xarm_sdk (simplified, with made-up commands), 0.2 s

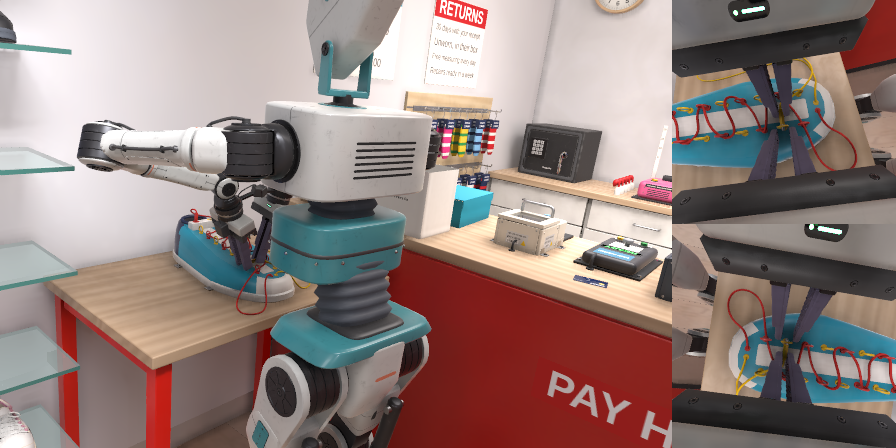R 395 -48 853, 14 19 -97, 98 11 16, 7. L 391 2 848, 18 -41 -89, -98 -10 -16, 20. Base. Camera -769 788 1357, 70 -67 -26, -67 -74 10
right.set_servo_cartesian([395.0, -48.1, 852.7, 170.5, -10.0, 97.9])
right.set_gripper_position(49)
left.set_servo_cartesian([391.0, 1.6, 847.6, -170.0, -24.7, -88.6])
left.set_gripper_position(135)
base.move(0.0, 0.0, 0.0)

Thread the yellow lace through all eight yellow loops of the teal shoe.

right.set_servo_cartesian([394.8, -42.0, 852.7, 170.5, -10.0, 97.8])
right.set_gripper_position(3)
left.set_servo_cartesian([391.1, 1.7, 847.6, -170.0, -24.7, -88.6])
